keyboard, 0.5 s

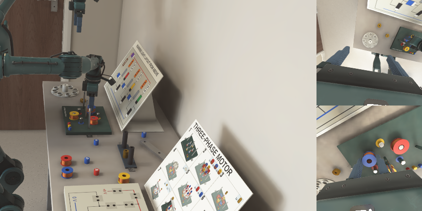R -190 844 1803, 0 100 0, 9 0 -100, 39. L -312 564 2076, 0 100 0, 27 0 -96, 110. Base. Camera 896, 5 41 91, 99 -13 0

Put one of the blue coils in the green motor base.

R> f11 x10
